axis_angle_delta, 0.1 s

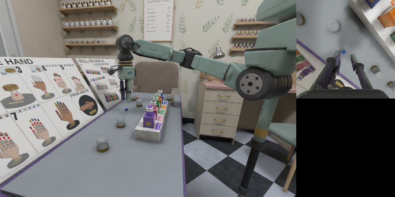R 736 -82 85, -2 0 -100, -71 70 1, 30. Base. Camera 497 505 263, 21 -94 -28, -97 -22 1

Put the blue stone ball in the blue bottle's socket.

position: 0.6 -0.2 -1.1; rotation: -0.11 -0.99 -0.05 0.7
base: 0.0 0.0 0.0
